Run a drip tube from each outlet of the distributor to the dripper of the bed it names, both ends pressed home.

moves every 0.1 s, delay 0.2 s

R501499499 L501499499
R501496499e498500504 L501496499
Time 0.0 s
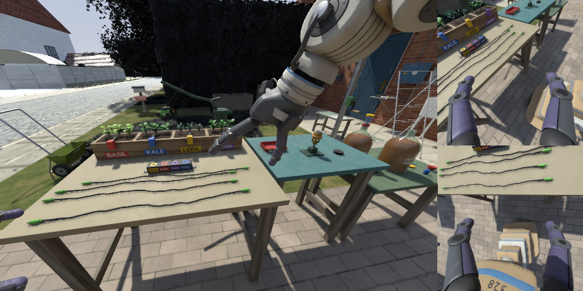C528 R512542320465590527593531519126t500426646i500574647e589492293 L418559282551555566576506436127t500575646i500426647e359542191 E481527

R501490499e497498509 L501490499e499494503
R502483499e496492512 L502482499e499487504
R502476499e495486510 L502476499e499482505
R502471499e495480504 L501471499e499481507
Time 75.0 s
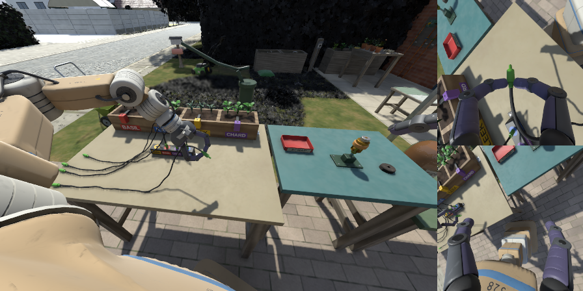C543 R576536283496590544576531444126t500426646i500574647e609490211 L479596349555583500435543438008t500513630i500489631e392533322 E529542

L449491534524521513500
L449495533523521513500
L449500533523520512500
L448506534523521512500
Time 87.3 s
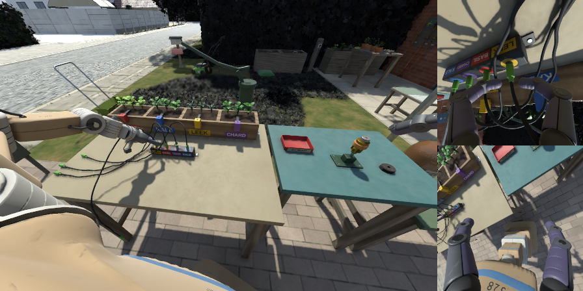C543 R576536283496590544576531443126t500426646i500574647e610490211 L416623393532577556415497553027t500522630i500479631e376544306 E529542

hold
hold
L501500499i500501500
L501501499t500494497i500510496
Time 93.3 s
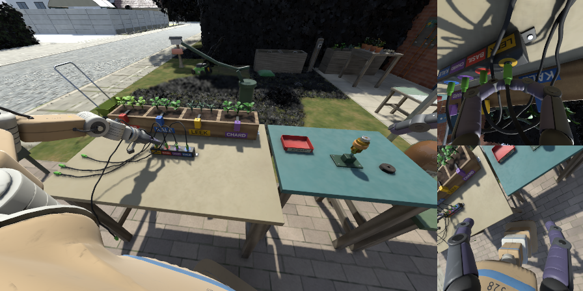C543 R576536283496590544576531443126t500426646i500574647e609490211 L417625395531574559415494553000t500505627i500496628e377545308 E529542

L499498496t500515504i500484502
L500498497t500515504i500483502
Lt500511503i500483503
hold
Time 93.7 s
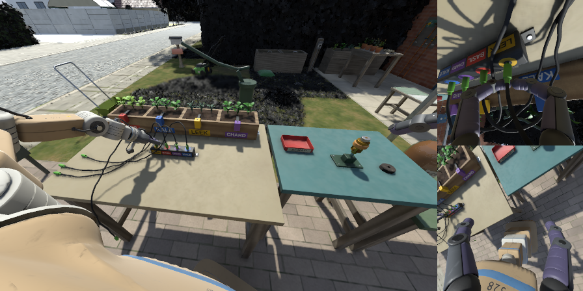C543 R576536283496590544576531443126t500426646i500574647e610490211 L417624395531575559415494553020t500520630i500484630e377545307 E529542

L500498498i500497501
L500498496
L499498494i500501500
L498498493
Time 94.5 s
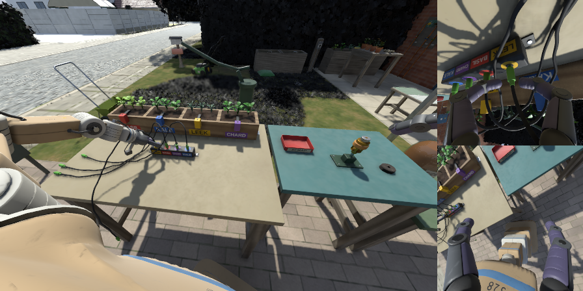C543 R576536283496590544576531443126t500426646i500574647e610490211 L416624392531575559415493553027t500522630i500479631e375544305 E529542

hold
hold
hold
L499498499t500496500i500504500
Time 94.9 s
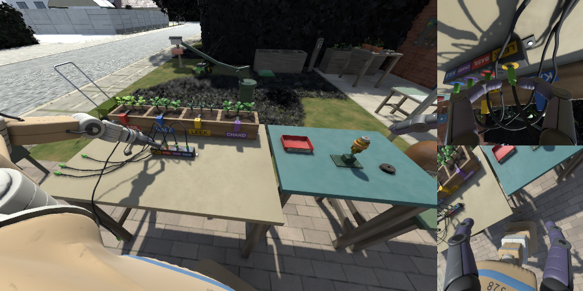C543 R576536283496590544576531443126t500426646i500574647e610490211 L416624392531575559415494553027t500522630i500479631e375544304 E529542

L498498500t500495498i500508497
Lt500497500i500503500
Lt500495497i500510495
L500498499t500500501i500498501
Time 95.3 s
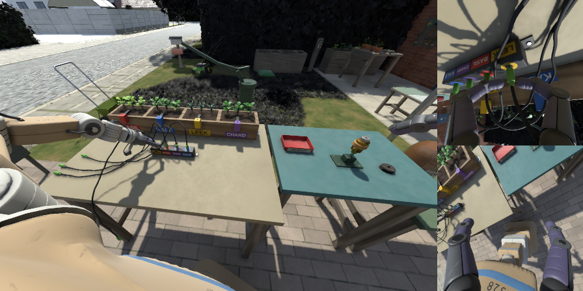C543 R576536283496590544576531443126t500426646i500574647e610490211 L415624392531575559415494553018t500518629i500484629e375544305 E529542

hold
Lt500498502i500502503
Lt500496500i500503501
Lt500495500i500504500
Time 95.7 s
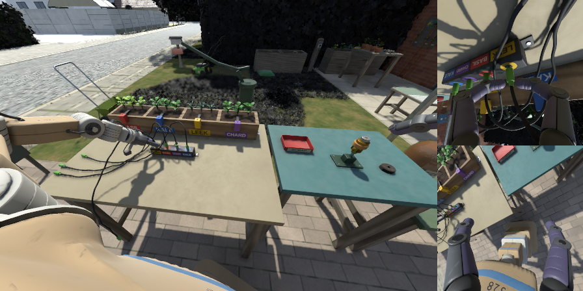C543 R576536283496590544576531443126t500426646i500574647e610490211 L415624392531575559415494553016t500517630i500484630e375544305 E529542

Lt500495500i500505500
Lt500501500i500505500
Lt500498498i500505497
L501498499499500500500
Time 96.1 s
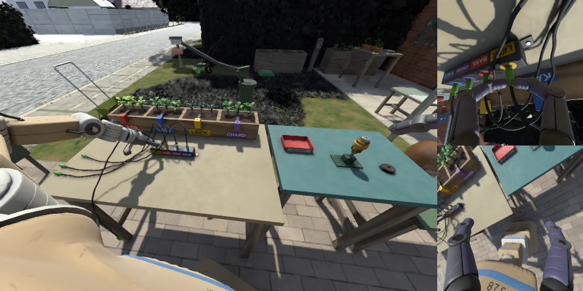C543 R577536283496590544576531443126t500426646i500574647e610490211 L415624392531575559415494553009t500513631i500488631e375544305 E529542

L501498500497500502500t500495498i500505497
L502498501495500505500t500494498i500506497
L503498501494500506500i500507497
L503498501494500505500t500494497i500508496
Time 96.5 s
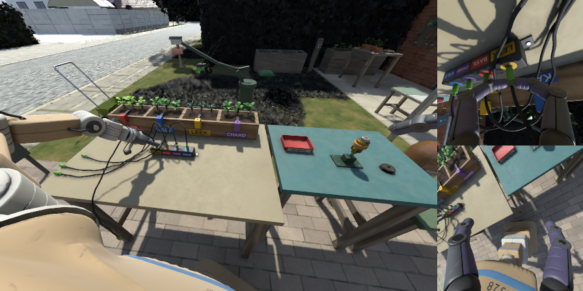C543 R577536283496590544576531443126t500426646i500574647e610490211 L415624392529578556416493553009t500514630i500489630e377544306 E529542

L502498500496500503500t500493496i500509495
Li500510495
Li500511494
Lt500492495
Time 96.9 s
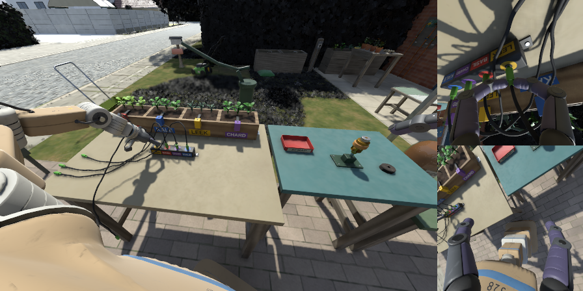C543 R576536283496590544576531443126t500426646i500574647e610490211 L416624393525582551416492553008t500513630i500489631e379544309 E529542

Li500512493
Lt500491495i500513493
Lt500490494i500514492
L501499498
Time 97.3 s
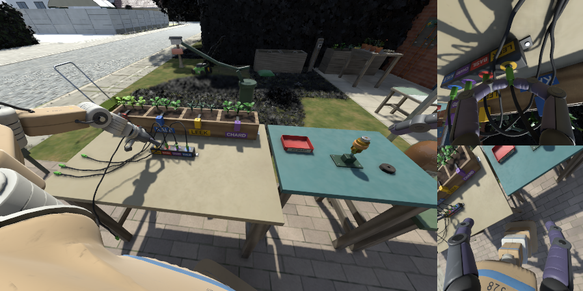C543 R576536283496590544576531443126t500426646i500574647e610490211 L416624393525582551416492553008t500513630i500489631e379544309 E529542

Li500515491
Lt500489493i500516490
hold
Lt500488493i500517489
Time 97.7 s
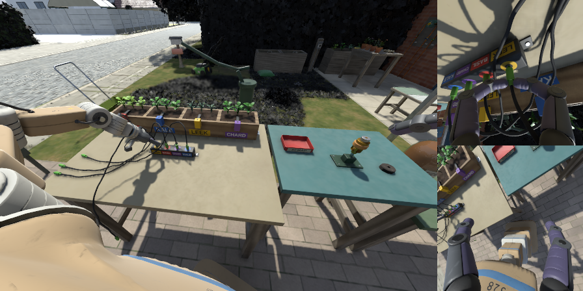C543 R577536283496590544576531443126t500426646i500574647e610490211 L416624393525582551416492553008t500513630i500489631e379544309 E529542

L501500499t500488492i500518488
L502501499t500487492i500519488
L502503499i500519487
L501504498t500486491i500520486
L501505498i500521486
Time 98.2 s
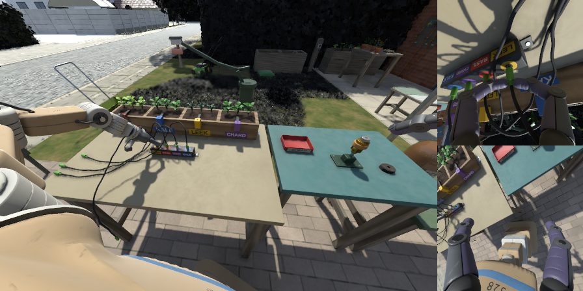C543 R576536283496590544576531443126t500426646i500574647e610490212 L416624393525582551416492553008t500513630i500489631e379544310 E529542

L500507497
L500508497t500485491i500522485
L499509496499500501500i500523484
L499510496
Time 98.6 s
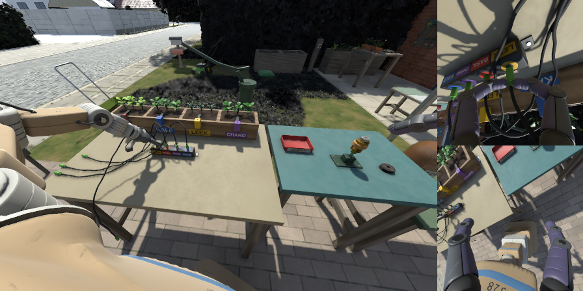C543 R576537283496590544576531443126t500426646i500574647e609490212 L416625393525582552416492553008t500513629i500488630e379544310 E529542

L499511496t500484490i500524483
L499512496
L498513496t500483490i500525482
L498514496
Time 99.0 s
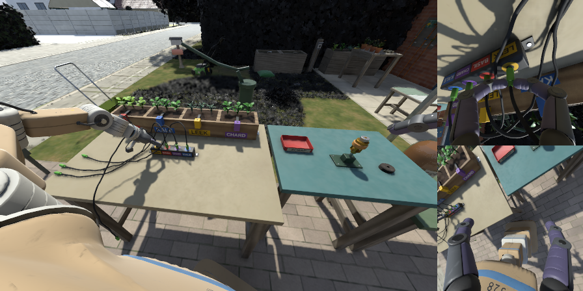C543 R577537283496590544576531444126t500426646i500574647e609490213 L416626393525582552416491553009t500513629i500488630e379544311 E529542

L498515495t500482489i500526481
hold
L498515496t500481489i500527480
hold
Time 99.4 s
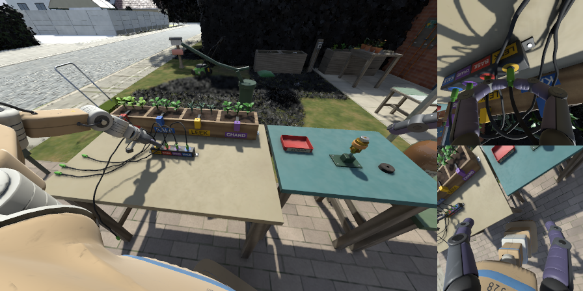C543 R577537283496590544576531444126t500426646i500574647e609490213 L416626393525581553416491553009t500514628i500489629e379544311 E529542

Lt500480489i500528480
Li500529479
hold
L497515497t500479487i500530477
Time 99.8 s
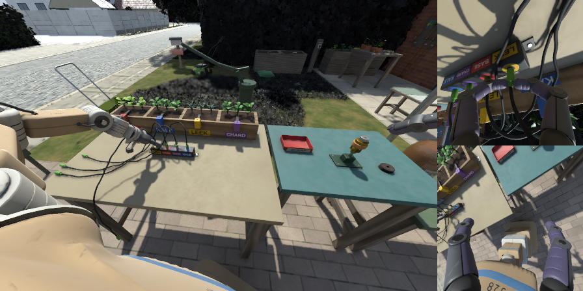C543 R577537283496590544576531444126t500426646i500574647e609490213 L416626393525581553416491553009t500514628i500488629e379544311 E529542

hold
L496516497
L496517497t500478486i500531475
hold
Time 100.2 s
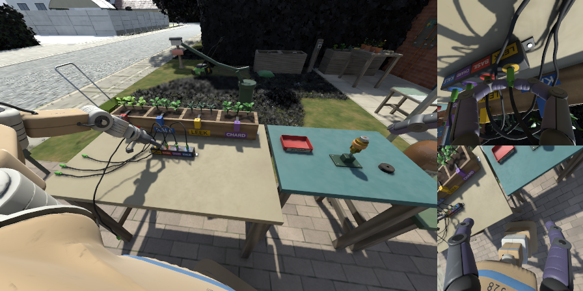C543 R576537284496589544576531444126t500426646i500574647e609490213 L416626394525581553416491553009t500513628i500488629e379544311 E529542

L496518496t500477486i500532474
hold
Lt500477485i500533473
hold
Lt500476485i500534472
hold
L496518497
L495518498
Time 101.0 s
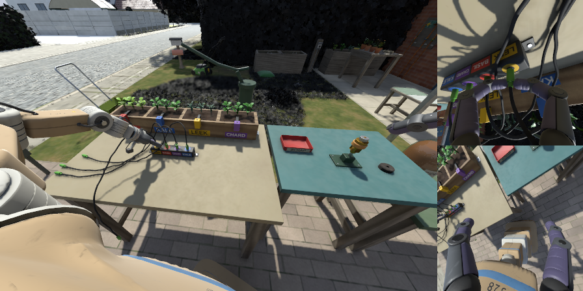C543 R576537284496589544576531444126t500426646i500574647e609490213 L416626394525581553416491553009t500513628i500488629e379545311 E529542

hold
hold
L496514497
hold
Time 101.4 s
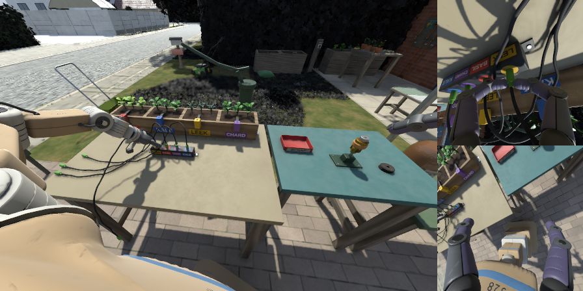C543 R576537284496590544576531444126t500426646i500574647e609490213 L415627394525581552416492553009t500514628i500488629e379545311 E529542

L495514497
hold
hold
L497508498
L499502498
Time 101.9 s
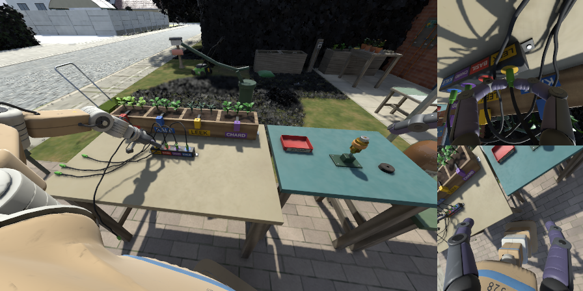C543 R576537283496590544576531444126t500426646i500574647e609490213 L415627394525582552416492553009t500514628i500488629e379545311 E529542

L500499499
L500497499t500476482i500534470
L500496499
hold
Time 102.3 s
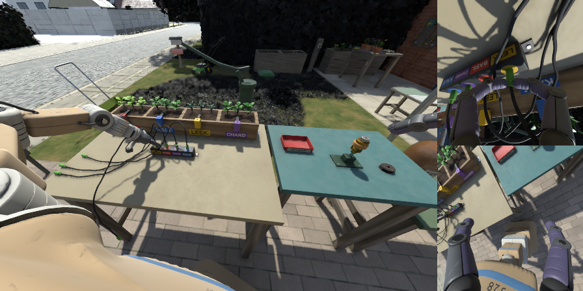C543 R576536283496590544576531443126t500426646i500574647e610490212 L416626393524583551416492553008t500512630i500488631e380544310 E529542

L501497499t500479484i500532473
Lt500482487i500528478
Lt500488491i500521486
L501498500t500495497i500508496
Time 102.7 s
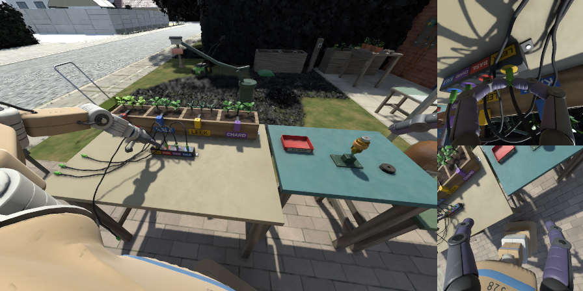C543 R576536283497590544576531443126t500426646i500574647e610490211 L416626393524583551416492553008t500512630i500488631e379544310 E529542

Lt500501500i500499500
Lt500503500i500497500
L500498498t500505500i500494500
L498495493t500509500i500491500
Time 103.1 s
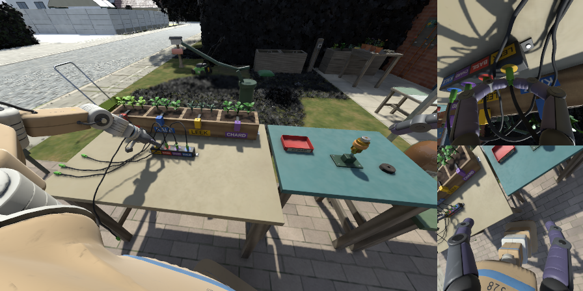C543 R577536283496590544576531443126t500426646i500574647e610490211 L416626393524582551416492553009t500513630i500488631e379544310 E529542

L496488486t500506500i500493500
L492480473t500503500i500496500
L489473461
L488470452t500499500
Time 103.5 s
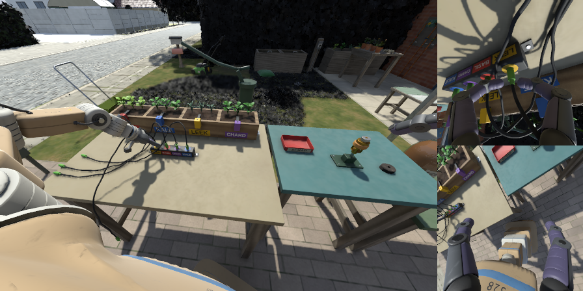C543 R576536283496590544576531443126t500426646i500574647e610490211 L415623389524582551416492553025t500521630i500480631e375543304 E529542

L488468448i500500499e478505450
L489465450
L490463454
L491462467t500501499
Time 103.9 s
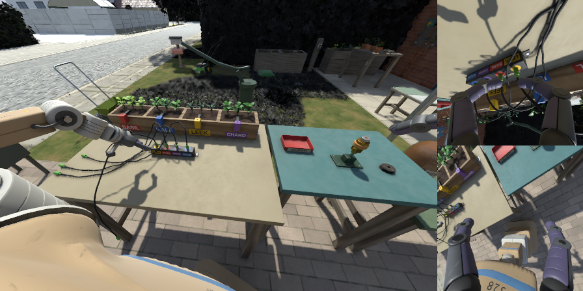C543 R576536283496590544576531443126t500426646i500574647e610490211 L410611370524582552416491553024t500520630i500480631e366545284 E529542

L493463481
L497472494
L499482501
L500491502
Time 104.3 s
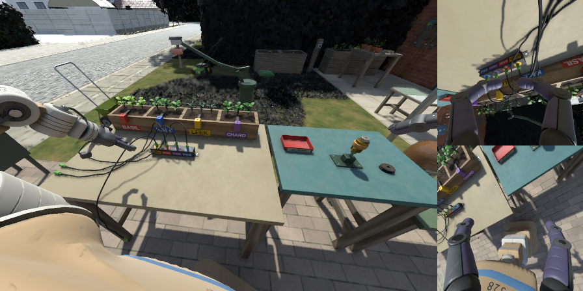C543 R577536283496590544576531443126t500426646i500574647e610490212 L406596359524582552416491553025t500521629i500480630e364544277 E529542

hold
Lt500500501
hold
hold
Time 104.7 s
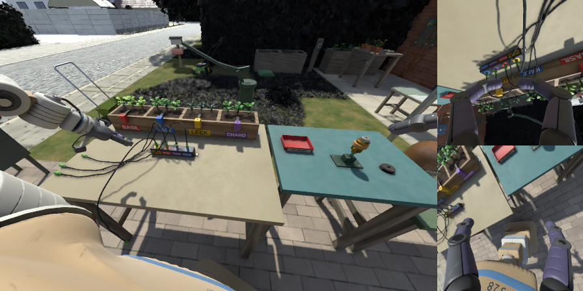C543 R577536283496590544576531443126t500426646i500574647e610490212 L406593360524582551416492553025t500521629i500480630e364543278 E529542

hold
hold
hold
hold
